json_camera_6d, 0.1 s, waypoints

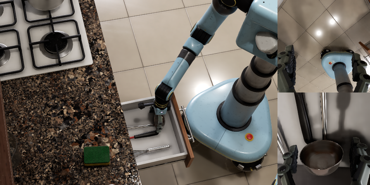R 85 142 2257, -13 63 76, -17 -77 61, 98. L 462 425 1730, -6 45 89, -86 -48 18, 104. Camera 2103, 6 -45 -89
{"right": {"position": [0.085, 0.142, 2.257], "rotation": [-0.977, 0.053, -0.207, -0.172, -0.773, 0.610], "gripper": 0.098}, "left": {"position": [0.462, 0.425, 1.730], "rotation": [-0.511, 0.753, -0.415, -0.857, -0.481, 0.184], "gripper": 0.104}}

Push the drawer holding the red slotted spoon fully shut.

{"right": {"position": [0.074, 0.138, 2.249], "rotation": [-0.972, 0.100, -0.212, -0.205, -0.804, 0.558], "gripper": 0.098}, "left": {"position": [0.463, 0.424, 1.731], "rotation": [-0.511, 0.751, -0.418, -0.857, -0.481, 0.184], "gripper": 0.104}}
